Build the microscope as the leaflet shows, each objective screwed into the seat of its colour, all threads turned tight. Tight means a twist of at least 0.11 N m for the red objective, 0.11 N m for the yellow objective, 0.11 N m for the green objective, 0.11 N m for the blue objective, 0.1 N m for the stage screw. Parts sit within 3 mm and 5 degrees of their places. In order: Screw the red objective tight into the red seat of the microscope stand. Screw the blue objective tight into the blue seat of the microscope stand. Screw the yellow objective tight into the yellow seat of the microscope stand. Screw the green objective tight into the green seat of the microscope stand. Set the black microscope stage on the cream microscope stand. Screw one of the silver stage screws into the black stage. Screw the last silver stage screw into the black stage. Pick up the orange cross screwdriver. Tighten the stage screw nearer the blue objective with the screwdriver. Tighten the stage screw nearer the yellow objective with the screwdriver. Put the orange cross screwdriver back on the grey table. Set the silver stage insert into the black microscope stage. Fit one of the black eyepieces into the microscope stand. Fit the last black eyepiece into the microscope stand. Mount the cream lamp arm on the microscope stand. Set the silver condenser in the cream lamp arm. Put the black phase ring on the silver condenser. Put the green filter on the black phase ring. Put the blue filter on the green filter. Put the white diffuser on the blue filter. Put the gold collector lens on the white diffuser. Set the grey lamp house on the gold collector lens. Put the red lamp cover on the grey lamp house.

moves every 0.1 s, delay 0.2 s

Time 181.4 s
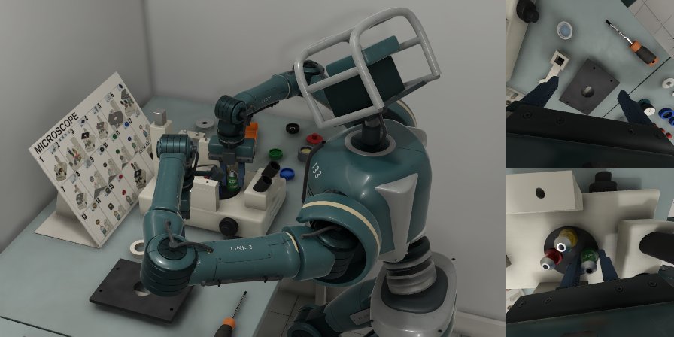C534 R486772620500600501600501491032e535725676 L460752547499600499506499400110e464706472

hold
R500500500500501499468
R500500500500505500500
R500500500500522500500
R501500500500540500500
R501500500500548500500e501497501
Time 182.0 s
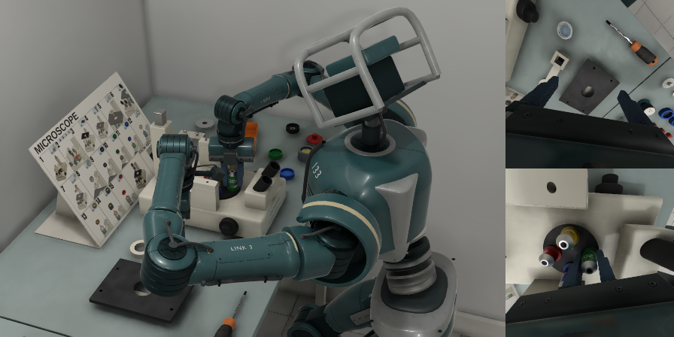C534 R486772620500600501600500493024e535725676 L460752547499600499506499400110e465706472

R501500500500551500500
R501500500500551500500
R501500500500550500500
R501500500500550500500
R501500500500550500500
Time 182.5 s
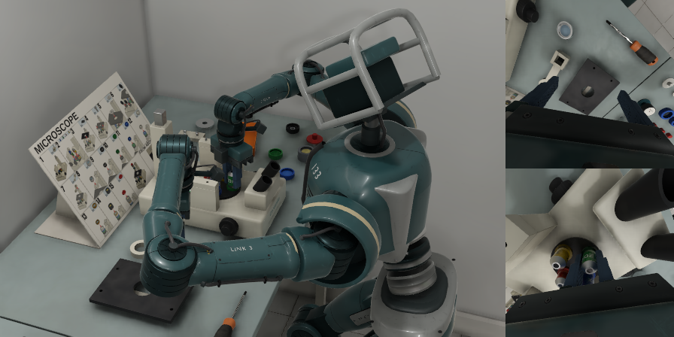C534 R486772620500600501562501422023e535724676 L460752547499600499506499400110e465706472

R501500500500551500500
R501500500500551500500e499497499
R501500500500551500500
R501500500500550500500
R501500500500551500500
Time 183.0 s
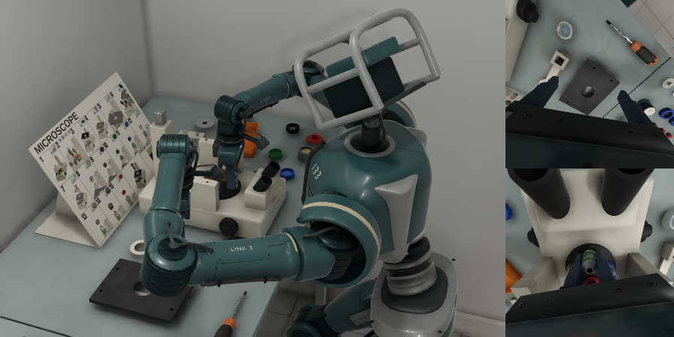C534 R486772621500600501475501403023e535725676 L460752547499600499506499400110e465706472

R501500500500550500500
R501500499500544500500
R501500499500536500500
R501500499500527500500
R501500499500519500500
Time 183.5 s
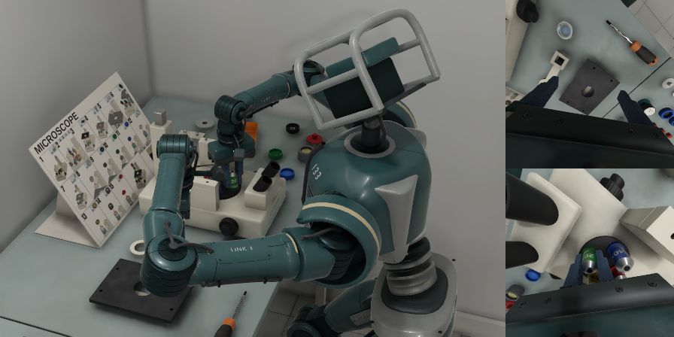C534 R486772621500600501409500458023e535725676 L460752547499600499506499400110e465706472

R501500499500511500500
hold
hold
R501500499500503500500
R501500499500507500500
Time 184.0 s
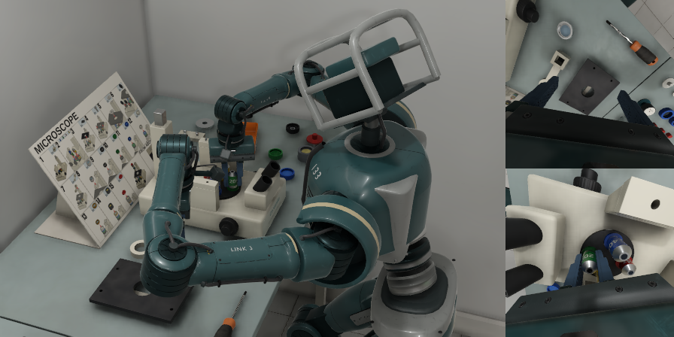C534 R486772621500600501401500488023e535725676 L460752547499600499506499400110e465706472

R501500499500510500500
R501500499500509500500
R501500499500506500500
hold
hold
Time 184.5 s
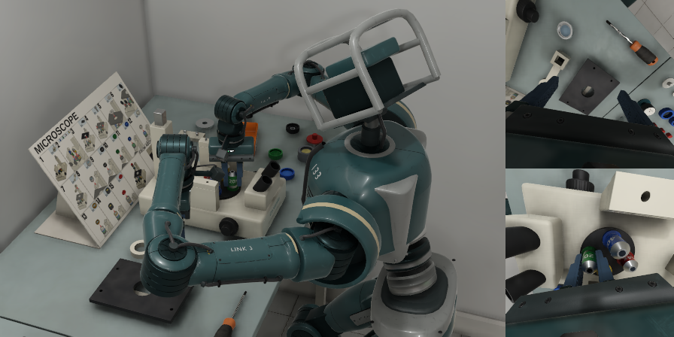C534 R486772621500600501400500500023e535725676 L460752547499600499506499400110e465706472

R501500499500503500500e500496500
R501500499500508500500
R501500499500510500500
R501500499500509500500
R501500499500506500500
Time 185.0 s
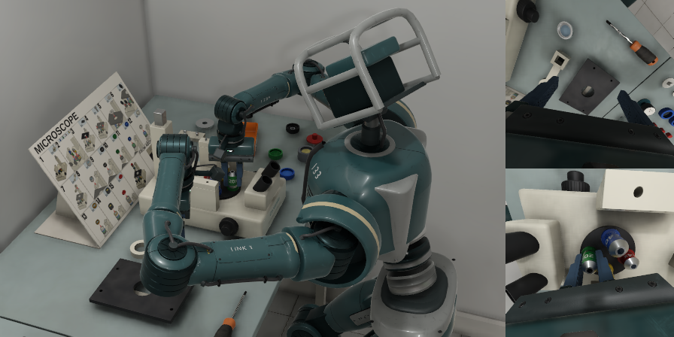C534 R486772621500600501400500508023e536724676 L460752547499600499506499400110e465706472

hold
hold
R501500499500504500500
R501500499500508500500
R501500499500510500500
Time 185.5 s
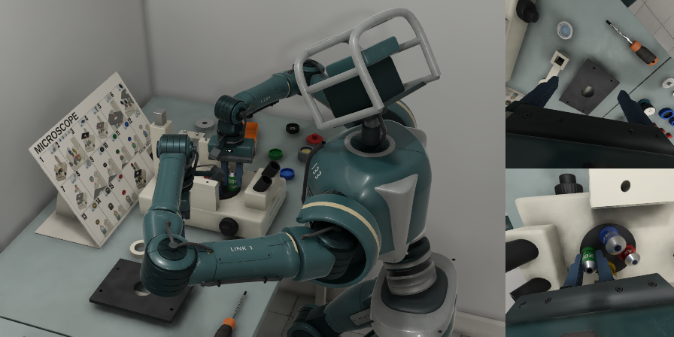C534 R486772621500600501401500517023e536724676 L460752547499600499506499400110e465706472

R501500499500510500500
hold
hold
hold
R500500500
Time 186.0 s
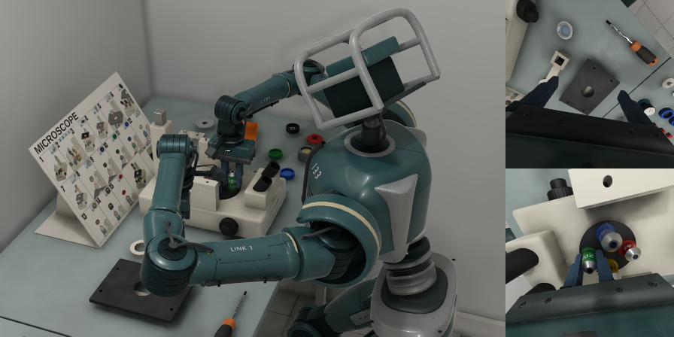C534 R486772621500600501405499531023e536724676 L460752547499600499506499400110e465706472

hold
hold
hold
R500500500500500500510
R500500500500500500509
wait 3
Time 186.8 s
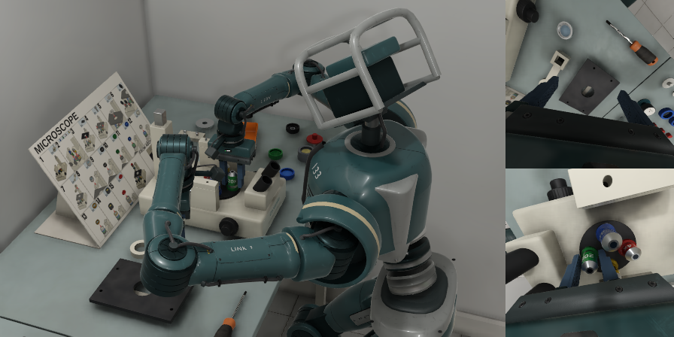C534 R486772621500600501405500531032e536724676 L460752547499600499506499400110e465706472

hold
R501488500 L498498498501487500484
R501476499 L496498495501474500500
R501469500 L495503494500465499500
R503469503 L495508495500461499500
R510471512500497500500e514478506 L495511495500458500500
R519475521500494500500e526480511 L497511495500457500500e503499494
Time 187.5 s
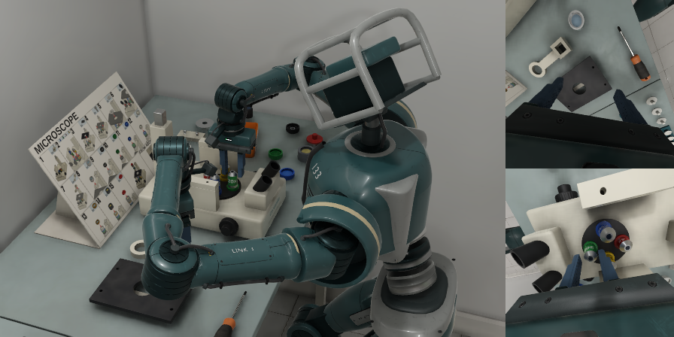C534 R486762621500600501405499531032e535721676 L459753545500600499544499410094e465706470

R527479530500492500500e536489514 L497511496500455500500
R531484535500490499500 L496510497500455500500
R534487539500489499500 L497511497500454500500
R534490539501489500500 L497510497500455500500
R534495537501491500500 L497510496500455500500
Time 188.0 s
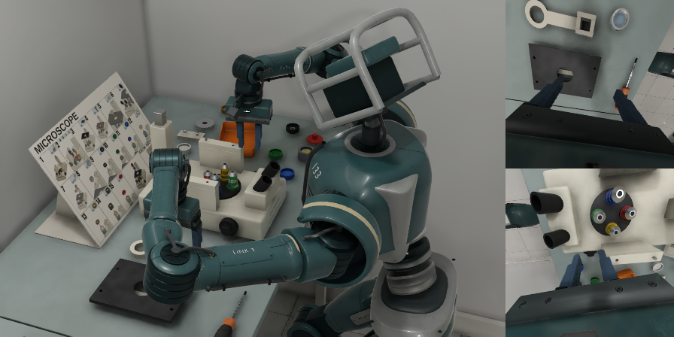C534 R499751635500600501402500518032e550714682 L457759543500600499595500469094e466706468

R530500534500492500500 L497510497500455500500
R521506525500495499500 L498510497500454500500e502498496
R513509515501497499500 L498509497500455500500
R506507506 L497509497500455500500
L497510497500455500500
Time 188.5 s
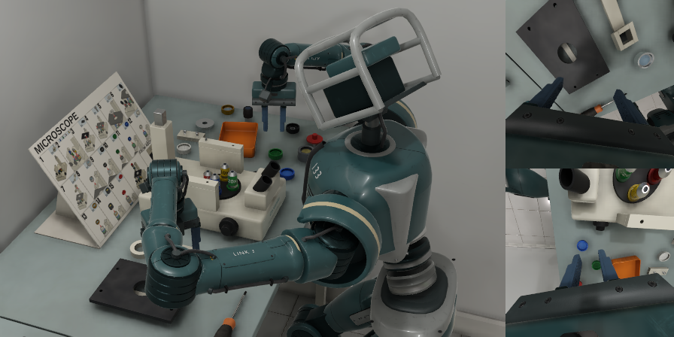C534 R513750651500600501400500504032e575717686 L455764541500600499587501550094e467707466

R499500500500500500500 L497510498500455500500
L498510498500454500500
L498510497500455500500
L498510497500455500500e501500498
L498511497500455500500e501499498
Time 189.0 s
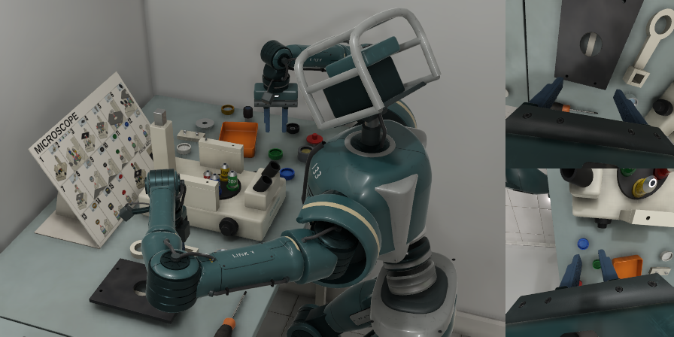C534 R514751652500600501400500503032e577718686 L454769539500600499521501598094e467709465

L497511498500454500500
L497512497500455500500
L498513497500455500500
L498514497500455500500
L498514498501457500500
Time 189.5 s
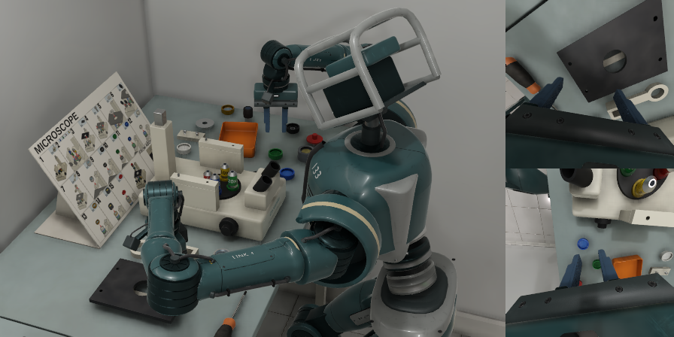C534 R514751652500600501400500503032e577718686 L453775538500600499443501582094e467710465

L498512499501467500500e500502500
L499510499500477500500
L499505500500488500500
hold
L500500500
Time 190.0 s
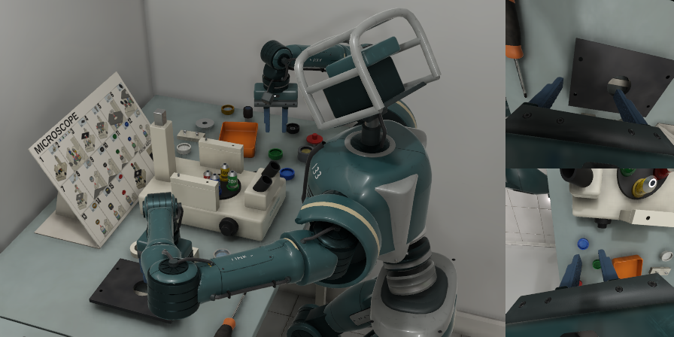C534 R514751652500600501400500503032e577718686 L452782537500600500406500534094e467712464

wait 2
L499509498
L499518497499501500500
L499519498
L500513500
L500506500
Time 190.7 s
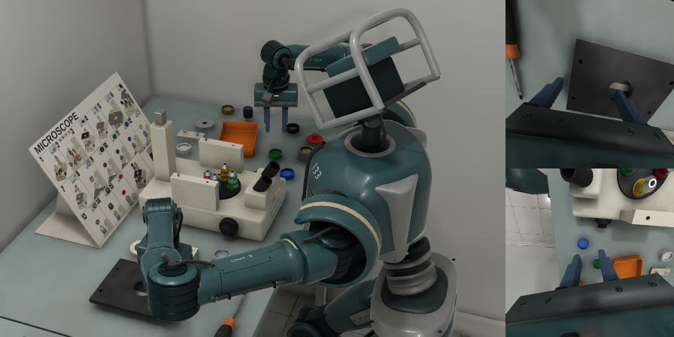C534 R514751652500600501400500503032e577718686 L452786536500600499406500534094e467714464

hold
hold
L500500500
L500500500500500500460
L500500500500500500460
L500500500500500500460
